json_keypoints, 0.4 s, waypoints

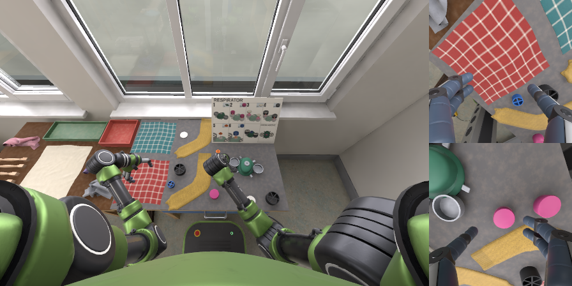R 423 -35 841, -1 0 -100, -88 48 0, 77, tips 0 -48 145, 12 46 147, -12 46 146. L 402 381 885, 0 0 -100, 71 -71 0, 93, tips 0 56 145, 12 -54 146, -12 -54 146. Base. Head 0 57. Camera 102 1 1633, 54 0 -84, 0 -100 0
{"right": {"points": [424.0, -35.0, 960.9, 465.8, -58.5, 840.7, 380.6, -12.4, 841.1], "thumb": [0.0, -47.8, 145.4], "index": [11.5, 46.2, 146.9], "middle": [-11.5, 46.1, 146.5]}, "left": {"points": [401.7, 380.8, 1004.6, 441.4, 341.4, 884.4, 361.8, 420.9, 884.7], "thumb": [0.0, 55.5, 145.2], "index": [11.5, -54.1, 146.5], "middle": [-11.5, -54.1, 146.5]}, "base": [0.0, 0.0, 0.000], "head": [0.002, 0.999]}

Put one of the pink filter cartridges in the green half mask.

{"right": {"points": [422.6, -34.0, 954.9, 460.2, -55.1, 834.7, 383.5, -13.7, 835.1], "thumb": [0.0, -42.8, 145.4], "index": [11.5, 41.1, 146.9], "middle": [-11.5, 41.1, 146.5]}, "left": {"points": [401.8, 380.8, 1004.6, 441.5, 341.2, 884.4, 361.6, 421.1, 884.8], "thumb": [0.0, 55.8, 145.2], "index": [11.5, -54.6, 146.1], "middle": [-11.5, -54.6, 146.1]}, "base": [0.2, 0.0, 0.000]}
